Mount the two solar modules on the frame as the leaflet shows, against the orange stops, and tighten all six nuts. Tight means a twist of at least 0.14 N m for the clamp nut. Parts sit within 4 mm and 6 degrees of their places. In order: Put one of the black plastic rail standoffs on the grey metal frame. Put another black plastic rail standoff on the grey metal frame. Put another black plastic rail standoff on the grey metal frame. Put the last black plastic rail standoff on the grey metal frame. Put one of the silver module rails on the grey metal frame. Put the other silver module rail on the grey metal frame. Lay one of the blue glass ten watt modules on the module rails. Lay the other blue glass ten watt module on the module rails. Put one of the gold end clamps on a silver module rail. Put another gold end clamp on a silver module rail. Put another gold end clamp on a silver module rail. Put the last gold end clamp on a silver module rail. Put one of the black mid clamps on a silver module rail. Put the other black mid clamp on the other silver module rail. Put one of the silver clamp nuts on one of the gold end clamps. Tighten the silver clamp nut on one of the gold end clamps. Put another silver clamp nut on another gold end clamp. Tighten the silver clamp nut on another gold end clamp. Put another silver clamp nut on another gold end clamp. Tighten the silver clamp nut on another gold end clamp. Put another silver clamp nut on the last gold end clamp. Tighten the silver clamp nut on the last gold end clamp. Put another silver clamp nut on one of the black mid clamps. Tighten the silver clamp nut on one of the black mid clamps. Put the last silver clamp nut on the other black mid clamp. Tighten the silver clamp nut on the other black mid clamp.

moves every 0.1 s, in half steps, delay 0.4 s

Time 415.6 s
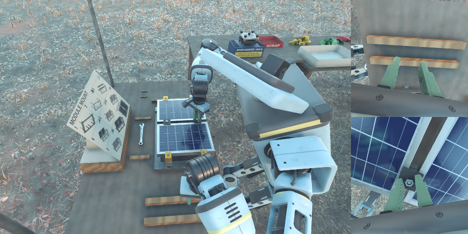C544 R533683433500600500428500570021e550617507 L521670314500600500401500510034e558641251

R500500500498386500500
R500500500500388502500e500506504
R500500500500388502500
R500500500500388500500e500504504
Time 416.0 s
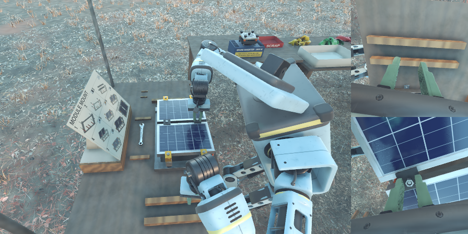C544 R533683433500600500400500493021e550619507 L521670314500600500401500510034e558641251

R500500500500388500500
R500500500500388500500
R500500500500386500500e500508504
R500500500498386500500
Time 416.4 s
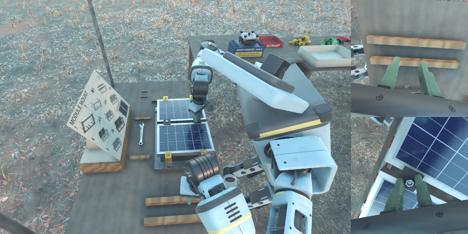C544 R533683433499600500438499421021e549621508 L521670314500600500401500510034e558641251

R500500500500386500500
R500500500500402500486e498504498
R500500500500480500500
R500500500500564500500
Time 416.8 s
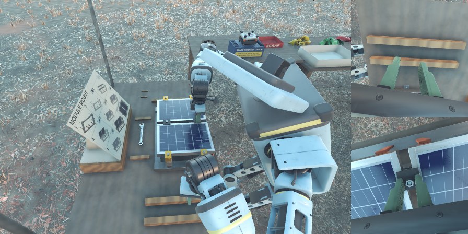C544 R533683433499600500516500401021e549622508 L521670314500600500401500510034e558641251

R500500500500606500500e502492500
R500500500500614500500
R500500500500614500500
R500500500500614500500e502490500
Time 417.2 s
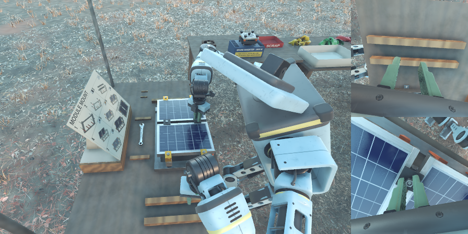C544 R533683433499600500567500426012e549624508 L521670314500600500401500510034e558641251

R500500500502612500500
R500500500502612500500e500486498
R500500502500612498500
R500500502500614498500e502492498
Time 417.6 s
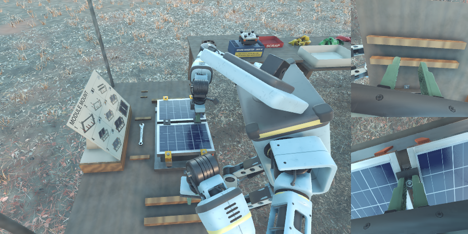C544 R533683433499600499492499400012e549623508 L521670314500600500401500510034e558642251

R500500502502614500500
R500500502502612500500e500490496
R500500502500614498500
R500500502500614498500e502488496
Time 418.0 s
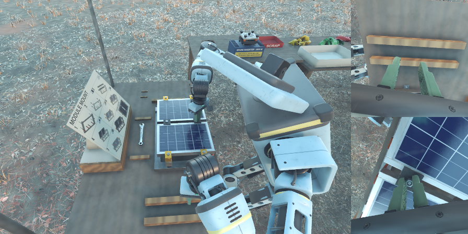C544 R533683433499600499422499438012e550620508 L521670314500600500401500510034e558641251

R500500502502612500500
R500500502502612500500e502484498
R502500502500614498500
R502500502500614498500
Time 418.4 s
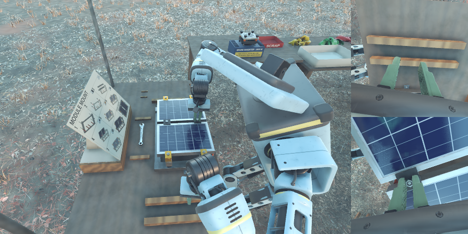C544 R533683433499600499402499517012e550619508 L521670314500600500401500510034e558641251

R502500502502612498500e500490496
R502500502502612500500
R502500502500614500500e504482496
R502500502500614498500
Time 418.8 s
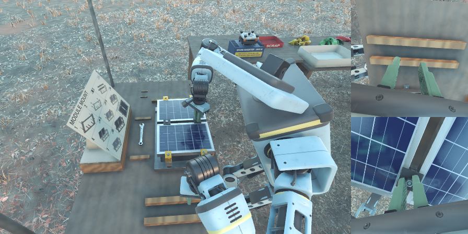C544 R533684433499600499447500585012e550616507 L521670314500600500401500510034e558641251

R502500502500614498500
R502500500502612500500e500486494
R502500500502612500500
R500500500500606498500e502486494
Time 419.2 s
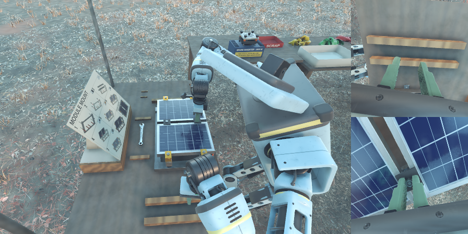C544 R533684433499600499527501596012e551613506 L521670314500600500401500510034e558641251

R500500500500568498500
R500500500500524500500
R500500500500504500500
hold
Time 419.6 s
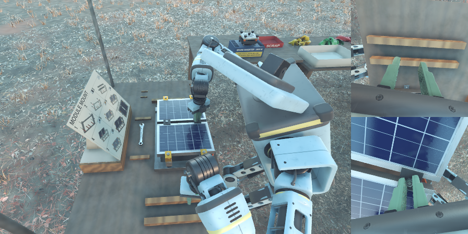C544 R533684433499600500589501545012e551611505 L521670314500600500401500510034e558641251

hold
R500500500500452500510
R500500500500406500509
R500500500500388500500e498512504
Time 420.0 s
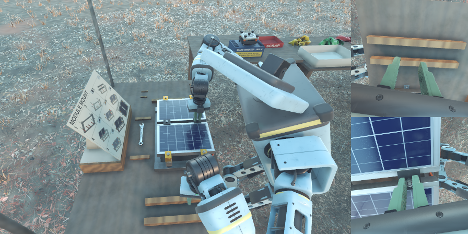C544 R533684433499600500599501516012e551610505 L521670314500600500401500510034e558641251

R500502500500388500500
R500500500498388500500e500510504
R500500500498388500500
R500500500500386500500
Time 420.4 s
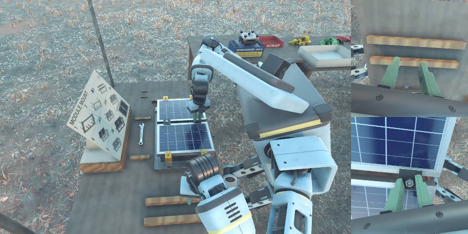C544 R533684433499600500588501548021e551611506 L521670314500600500401500510034e558641251

R502502500500388500500e498508500
R500500500500388500500
R500500500500386500500
R500500500500386500500e498508502
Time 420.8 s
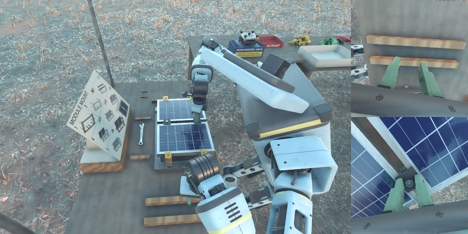C544 R533684433499600499524501597021e551614507 L521670314500600500401500510034e558641251

R500500500500386500500
R500500500500388500500
R500500500500388500500e498510502
R500500500500388500500
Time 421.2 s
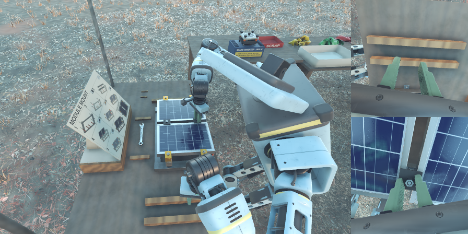C544 R533684433499600500444500583021e550616507 L521670314500600500401500510034e558641251

R500500500498386500500
R500500500498388500500e500508500
R500500500500388502500
R500500500500386502500
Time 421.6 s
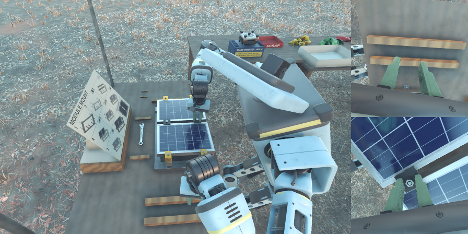C544 R533684433500600500401500515021e550618507 L521670314500600500401500510034e558641251

R500500500500386500500e500506504
R500500500500388500500
R500500500500388500500
R500500500500386500500e500506504
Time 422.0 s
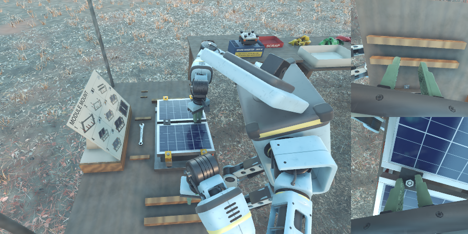C544 R533684433499600500422499437021e549620508 L521670314500600500401500510034e558641251

R500500500498388500500
R500500500498386500500
R500500500500402500486e500504502
R500500500500480500500
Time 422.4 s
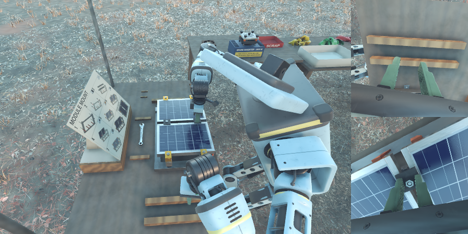C544 R533684433499600500495500400021e549623508 L521670314500600500401500510034e558642251

R500500500500564500500
R500500500500606500500e502490500
R500500500500614500500
R500500500502614500500
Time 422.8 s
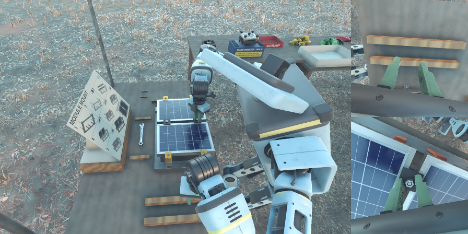C544 R533684433499600500568500427017e549624508 L521670314500600500401500510034e558641251

R500500500502614498500e500490500
R500500500500612500500
R500500500500614500500
R500500502500614500500e502488496
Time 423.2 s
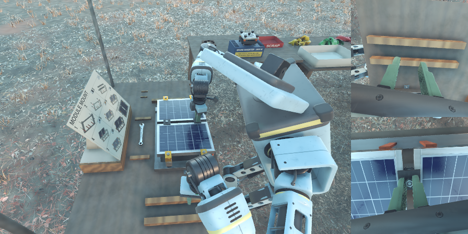C544 R533684433499600499513500401012e549622508 L521670314500600500401500510034e558641251

R500500502500614498500
R500500502502612498500
R500500502502612498500e500488496
R500500502502614500500
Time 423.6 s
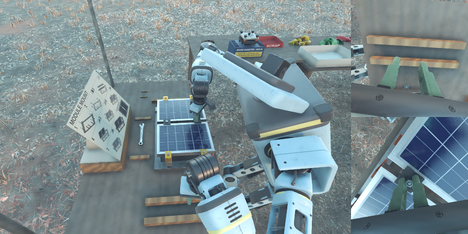C544 R533684433499600499435499424012e549621508 L521670314500600500401500510034e558641251

R500500502500614500500
R500500502500612500500e502492498
R500500502500612498500
R502500502502612498500e500486494
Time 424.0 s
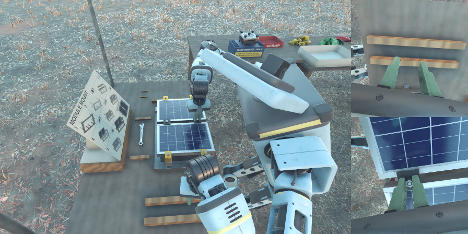C544 R533684433499600499400499496012e550619507 L521670314500600500401500510034e558641251

R502500502502614498500
R502500502500614500500e504484498
R502500502500614500500
R502500502500612498500
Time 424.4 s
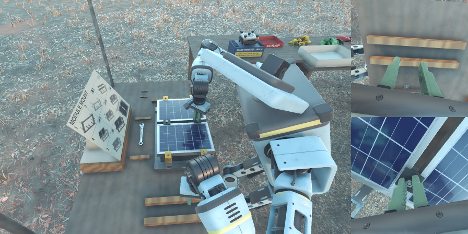C544 R533684433499600499430500572012e550617507 L521670314500600500401500510034e558641251

R502500502500614498500e502488496
R502500500500612498500
R502500500502612500500
R502500500500612500500e502486494
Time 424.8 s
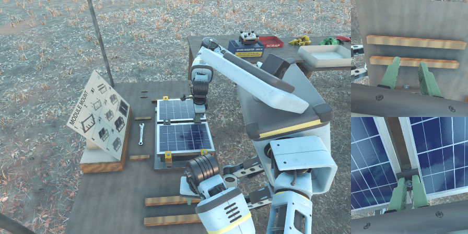C544 R533684433499600500507501600012e550614507 L521670314500600500401500510034e558641251

R502500500500606500500
R500500500500568498500
hold
R500500500500504500500
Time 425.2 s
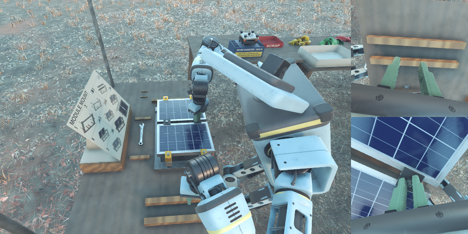C544 R533684433499600500579501561012e550612506 L521670314500600500401500510034e558641251

hold
hold
R500500500500452500510
R500500500500406500509e500506506
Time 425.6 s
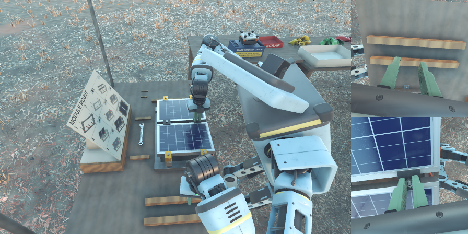C544 R533684433500600500599500516012e551610505 L521670314500600500401500510034e558641251

R500500500500390500500
R500500500500388500500
R500500500500388500500e498514504
R500500500500388500500
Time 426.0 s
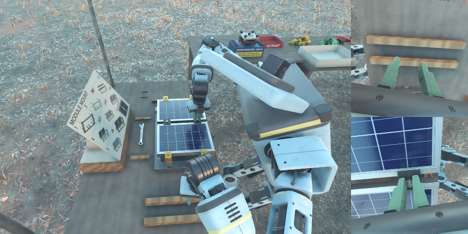C544 R533684433499600500596501528019e551611505 L521670314500600500401500510034e558641251

R500500500500388500500e498508500
R500500500500386500500
R500500500500386500500e498508500
R500502500500386500500
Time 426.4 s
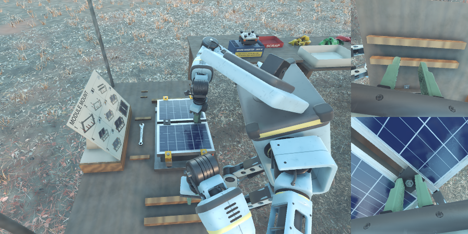C544 R533684433499600500544501590021e550614506 L521670314500600500401500510034e558641251

R500500500500388500500
R500500500500388500500e500506504
R500500500500386500500
R500500500500386500500
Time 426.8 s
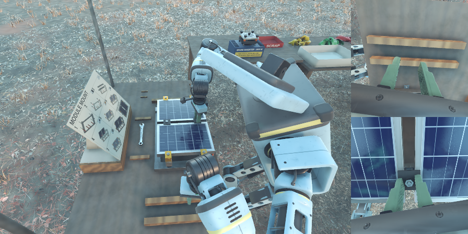C544 R533684433499600500463500593021e550616507 L521670314500600500401500510034e558641251

R500500500500388500500e498510500
R500500500500388500500
R500500500500388500500e498506498
R500500500500388500500
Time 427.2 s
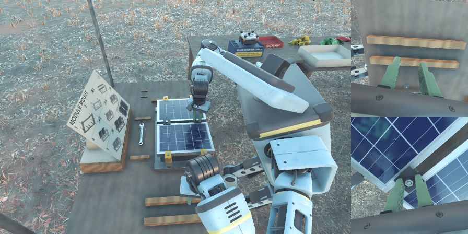C544 R533684433499600500406499535021e550618507 L521670314500600500401500510034e558641251

R500500500500386500500
R500500500498386500500e500510500
R500500500498386500500
R500498500500388500500e500502502
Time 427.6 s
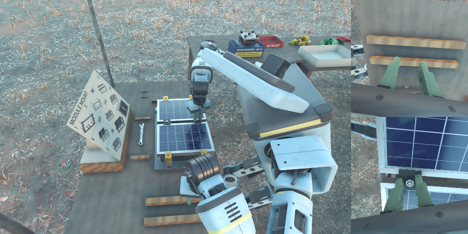C544 R533684433499600500411499455021e549620507 L521670314500600500401500510034e558641251

R500498500500388500500
R500500500500386500500
R500502500498386500500e500508500
R500500500498402500486
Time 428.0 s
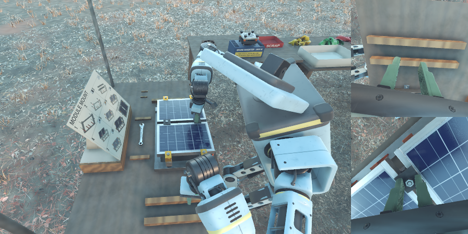C544 R533684433499600499474499403021e549622508 L521670314500600500401500510034e558641251

R500498500500480500500
R500500500500564500500
R500500500500606500500e502490498
R500500500500614500500
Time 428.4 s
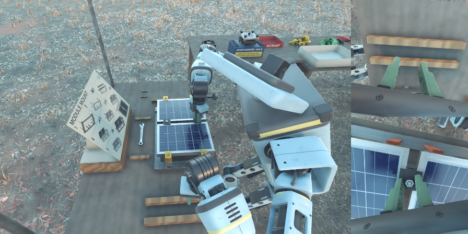C544 R533684433500600500555500416021e549624508 L521670314500600500401500510034e558641251

R500500500502614500500
R500500500502614500500e500488498
R500500500502614500500
R500500500500612500500
